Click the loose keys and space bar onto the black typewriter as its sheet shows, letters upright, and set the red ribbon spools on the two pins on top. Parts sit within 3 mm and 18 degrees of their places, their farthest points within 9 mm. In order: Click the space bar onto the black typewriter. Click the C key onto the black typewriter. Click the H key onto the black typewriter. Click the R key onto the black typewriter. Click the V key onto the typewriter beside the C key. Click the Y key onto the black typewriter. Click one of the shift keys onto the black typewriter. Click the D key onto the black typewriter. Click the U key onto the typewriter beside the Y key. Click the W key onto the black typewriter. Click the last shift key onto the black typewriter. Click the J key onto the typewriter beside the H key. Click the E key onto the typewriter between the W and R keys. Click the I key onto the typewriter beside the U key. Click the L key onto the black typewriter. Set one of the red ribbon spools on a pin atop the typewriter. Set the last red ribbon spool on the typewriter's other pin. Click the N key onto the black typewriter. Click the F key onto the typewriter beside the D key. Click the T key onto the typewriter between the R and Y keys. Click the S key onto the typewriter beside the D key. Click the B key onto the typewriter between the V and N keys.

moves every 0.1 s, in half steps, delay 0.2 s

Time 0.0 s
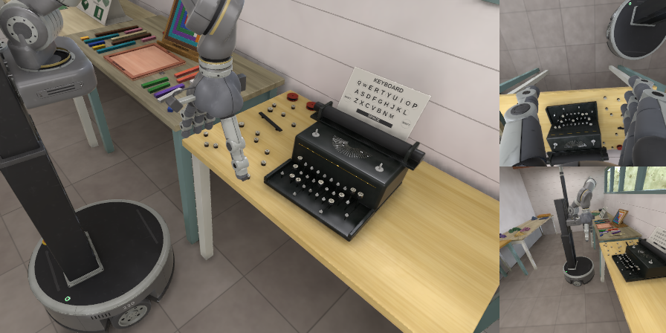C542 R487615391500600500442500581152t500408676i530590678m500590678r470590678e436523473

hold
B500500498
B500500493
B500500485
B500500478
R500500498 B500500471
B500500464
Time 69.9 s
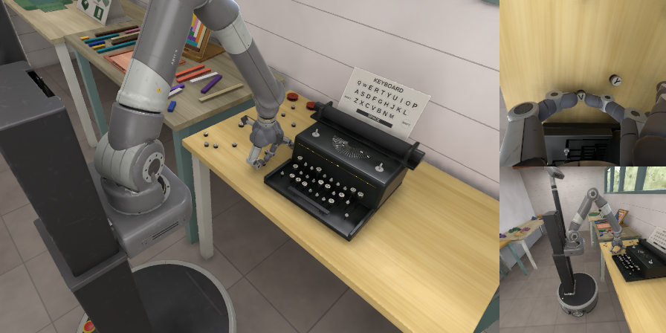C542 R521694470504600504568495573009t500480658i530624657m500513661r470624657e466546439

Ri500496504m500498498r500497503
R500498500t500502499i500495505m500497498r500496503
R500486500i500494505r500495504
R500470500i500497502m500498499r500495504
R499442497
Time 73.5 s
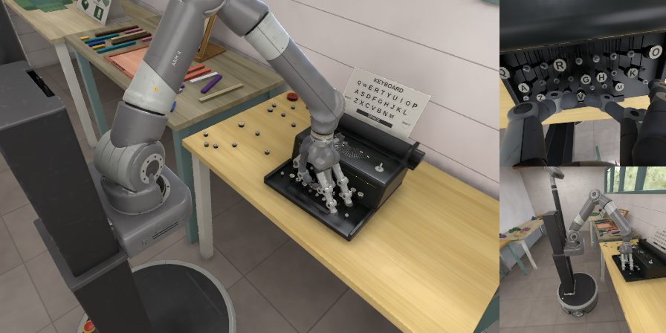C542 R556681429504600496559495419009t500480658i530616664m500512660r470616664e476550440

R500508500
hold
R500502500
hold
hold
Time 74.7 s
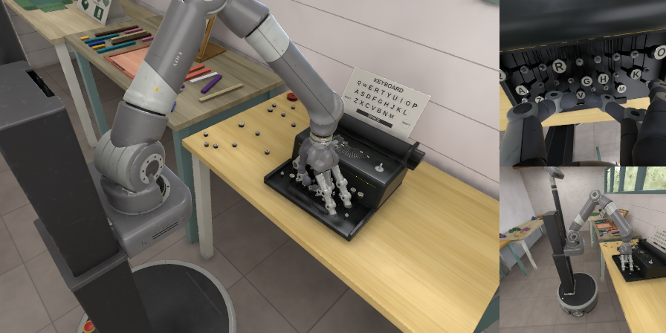C542 R556682429504600496559495419013t500478658i530616664m500514660r470616664e477550440

Ri500507495r500507494
Rt500506500i500506495m500495500r500506495
R502500501506500494500t500506500m500495500
R503498502512498486500m500495500
R503498502514498483500t500504500m500495500
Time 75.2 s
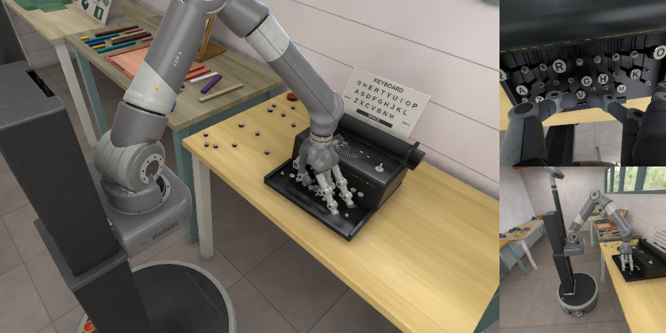C542 R556682429505600498559495419008t500482658i530623659m500514660r470625657e476550439

R503500502514498483500t500504500m500495500
R501506503510498490500t500504500m500495500
R500510500t500504500
R500512500t500504500
R500516500t500500499i500504497m500498499
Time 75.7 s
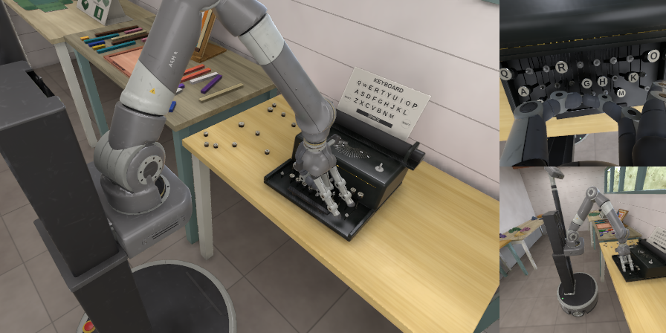C542 R557682430516598508560497420000t500488658i530621661m500508660r470625657e476545431

Ri500502498m500497499r500497502
Ri500500499r500496503
R498502499t500500501i500498502r500497503
R498494499i500495504r500495504
R498494499i500495504r500495504
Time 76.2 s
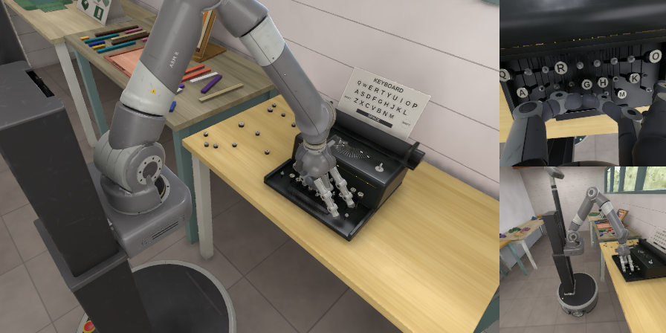C542 R557683430516598508559497420000t500487656i530621660m500507659r470621660e476545431

Ri500498501
Rr500498502
hold
R499498502i500505496
R493492505500506500500t500497500i500505496m500504500r500501499
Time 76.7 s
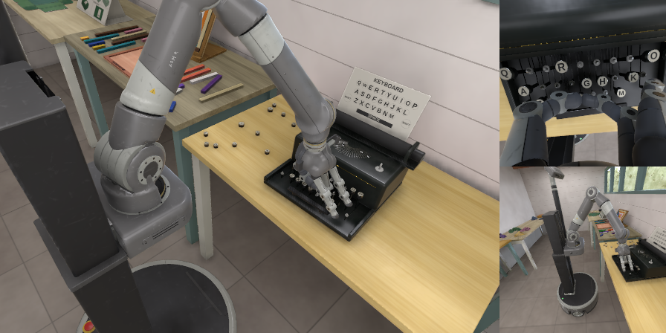C542 R557682430516598508559497420000t500487658i530613666m500507660r470617664e475545431

R482484508501514503500t500489502i500505496m500513500r500505495
R459484518505528507500t500484502i500512490m500519500r500508493
R442488529508544509500t500486501m500517500
R429492540509560512500i500508493m500510500e440496528
R422496547508568514500t500496499
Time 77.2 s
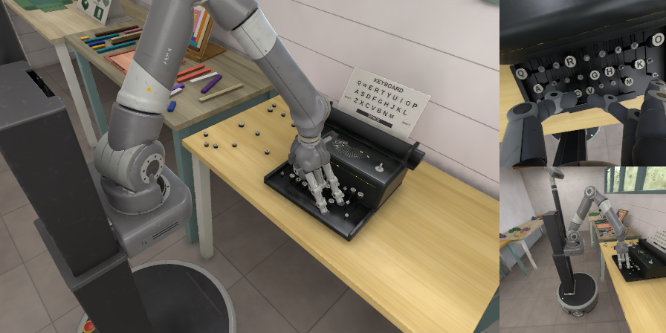C542 R548679434514599508541502409026t500474659i530622660m500524660r470623658e468542432

R426500556507572516500r500501499
R435502560508574518500
R447502564508574518500
R456504572506574517500
R467506578503574518500
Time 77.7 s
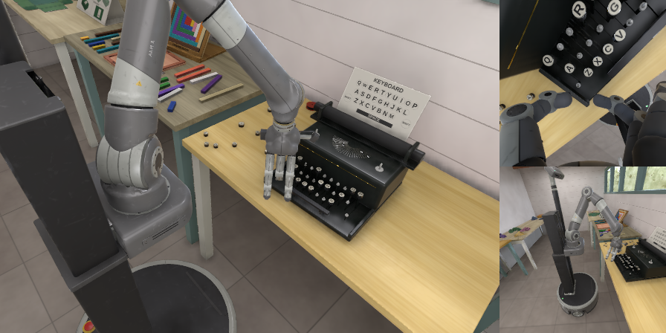C542 R529678449505599510471511405034t500470658i530625657m500528660r470625657e451545443

R477510584501574519500
R487512590501572519500
R494516591502568517500
R500520581501560514500
R504524569500548512500
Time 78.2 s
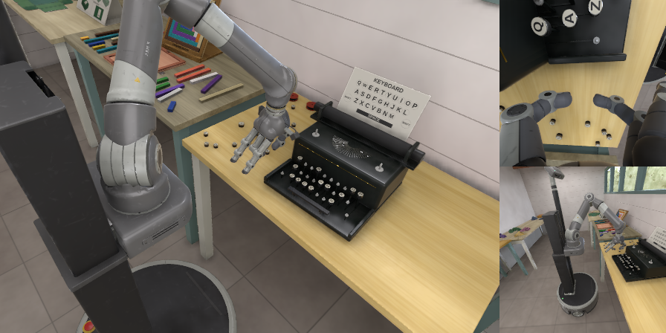C542 R523681470496599510419503441034t500470658i530625657m500528660r470625657e444556458

R506526550499534509500
R504526533500522507500
R503520515501510503500
R502512504
hold
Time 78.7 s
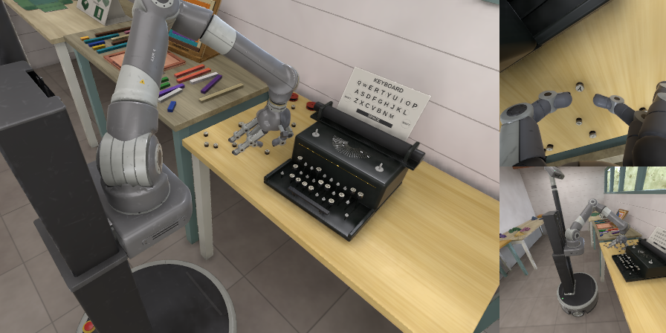C542 R524687485491599511404494474034t500470658i530625657m500528660r470625657e444570470

hold
R500500500
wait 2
R500508500502502501500t500505500m500496500
R500516500t500506500m500495500
R500522500500502500500m500495500
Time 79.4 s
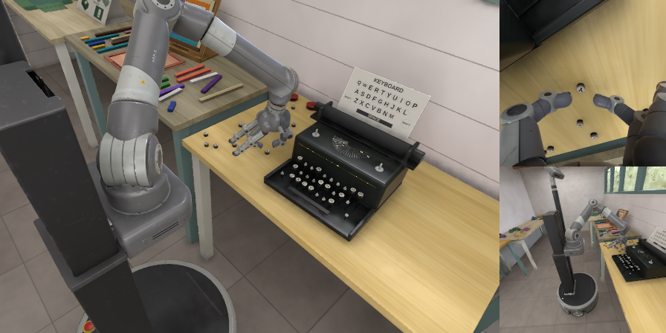C542 R524688485491599511404495474034t500470658i530625657m500528660r470625657e444571471

R500522500501502498500t500504500m500495500
R501518498m500495500
R501510498t500503500m500495500
R500504500t500503499m500495500
Rt500504499m500495500
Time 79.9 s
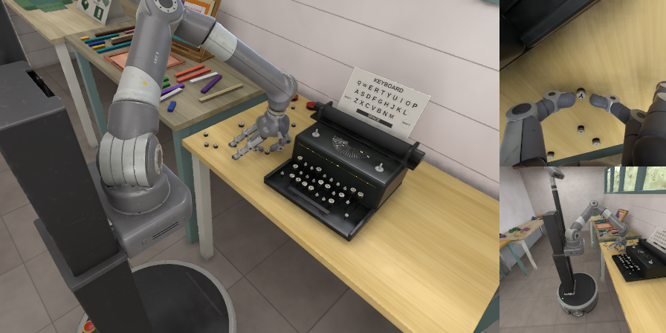C542 R524694485492599513403495475020t500476658i530625657m500520660r470625657e445574472

Rt500504500m500495500
Rt500504500m500495500
Rt500504500m500495500
Rt500500499m500499499r500499501
Ri500497503m500498499r500496503
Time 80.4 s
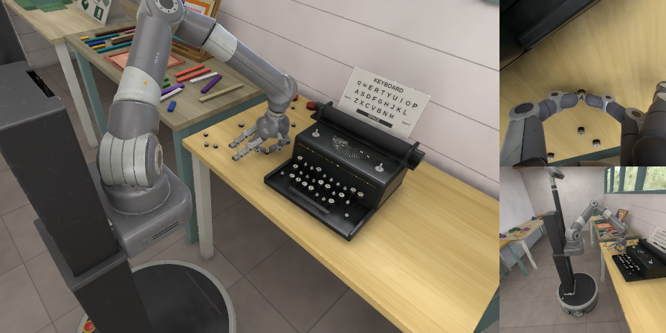C542 R524694486492599513403495475010t500480658i530625657m500514660r470625657e445574472

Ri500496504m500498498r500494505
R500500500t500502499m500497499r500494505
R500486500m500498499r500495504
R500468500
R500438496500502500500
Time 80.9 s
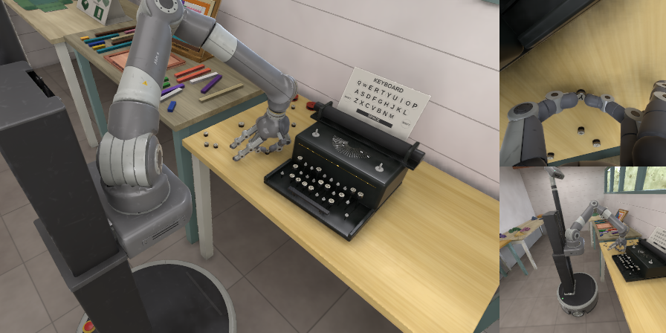C542 R524694485492599513403495475009t500480658i530621660m500513660r470619662e445573472

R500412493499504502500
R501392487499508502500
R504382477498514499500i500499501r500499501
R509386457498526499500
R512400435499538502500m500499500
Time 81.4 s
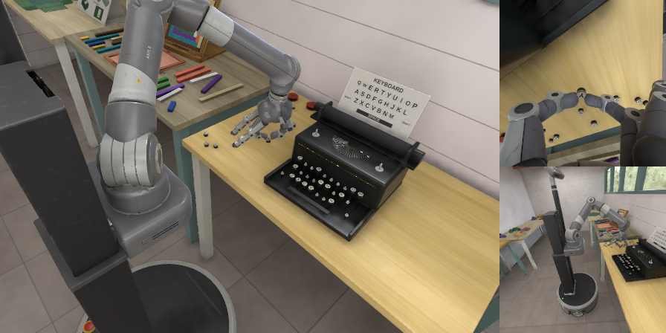C542 R524672483493599513402495480007t500482657i530621661m500512659r470616663e439560462

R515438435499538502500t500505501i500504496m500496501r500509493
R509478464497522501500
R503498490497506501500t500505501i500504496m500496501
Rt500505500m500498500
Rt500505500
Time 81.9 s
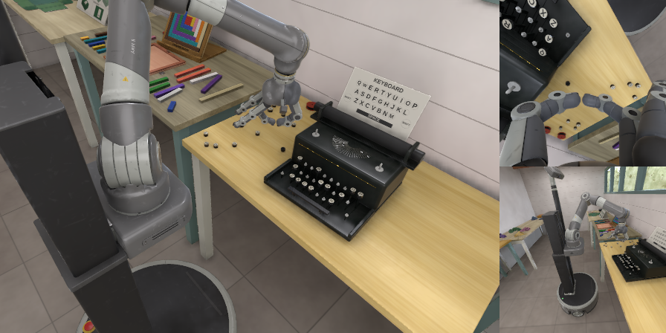C542 R527654471496599514400495506000t500486658i530620661m500508660r470624658e436555457

R499498502500498500500i500505496
R494490506501492498500t500498500m500503500
R488484514500480496500t500491499m500510499
R473494526500456493500t500488499m500512499
R463510541500436488500t500490499
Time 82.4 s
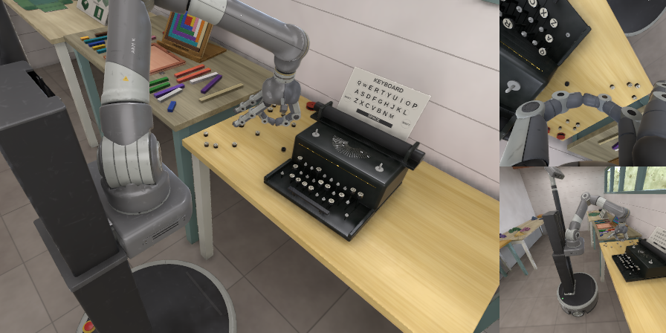C542 R526652472496599514400496501000t500488659i530624658m500510661r470625657e434553455

R458524549499422486500m500506500
R456532553497412485500t500497500
R459536550497408485500
R464534546496410486500
R469534542496408486500
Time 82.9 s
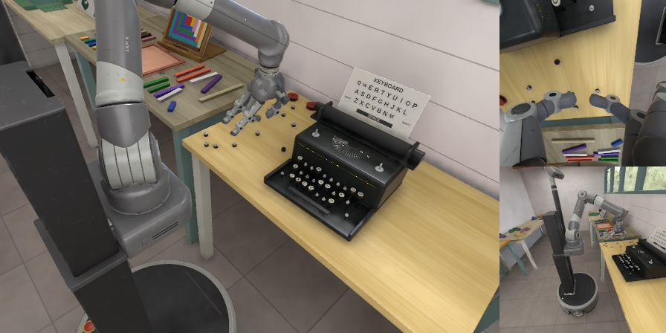C542 R516657483499599511418506443021t500477658i530625657m500522660r470625657e429549450

R475534539496408486500
R483532534494408487500
R488528528493408489500
R495526525493406489500
R502524520493406489500
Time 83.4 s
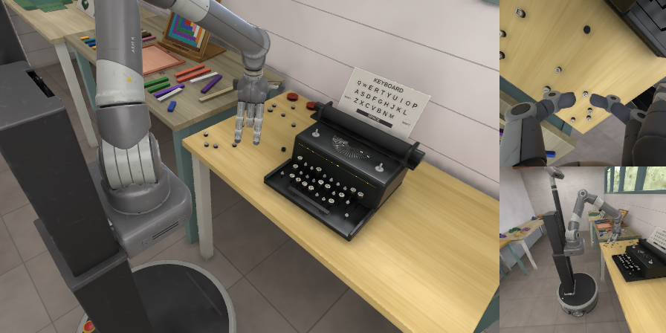C542 R508667495505600507504507400022t500476658i530625657m500522660r470625657e433547448

R508522514492408491500
R514522508489408491500
R523520504489406491500
R530520501488406493500
R536518493488408493500
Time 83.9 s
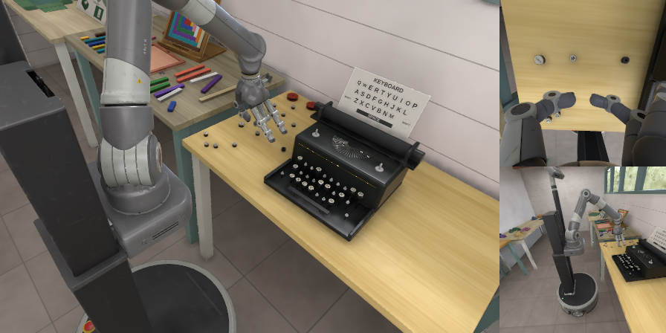C542 R510674499509600503582494442022t500476658i530625657m500522660r470625657e442547448

R543518490488408493500
R549518487485408494500
R554520483484408495500
R559522478484410495500
R561522475484414495500
